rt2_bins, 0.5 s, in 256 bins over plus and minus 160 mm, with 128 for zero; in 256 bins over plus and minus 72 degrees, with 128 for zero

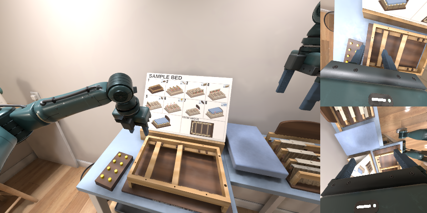R 548 -257 350, 0 0 -100, -100 0 0, 110. L 457 203 190, 34 -2 -94, 0 -100 2, 50. Base. Head 16 29. Camera 117 25 501, 84 24 -48, 27 -96 0

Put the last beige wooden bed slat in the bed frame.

0 128 128 128 128 128 128 0 129 130 124 128 128 128 140 128 128 128 128 128
